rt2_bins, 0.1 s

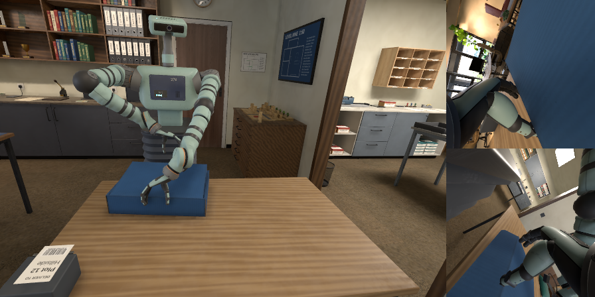R 273 32 172, 32 22 -92, 9 96 27, 70, tips 12 -2 105, 18 80 105, 3 80 105. L 580 -5 73, 30 -3 -95, 7 100 -1, 68, tips 12 1 105, 17 -80 105, 4 -80 105. Base. Camera 1305 133 566, -93 14 -35, 13 99 5

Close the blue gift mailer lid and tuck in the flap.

0 126 128 127 136 131 127 34 128 128 128 128 128 128 128 128 128 128 128 128 128 128 128 34 128 128 128 128 128 128 128 128 128 128 128 128
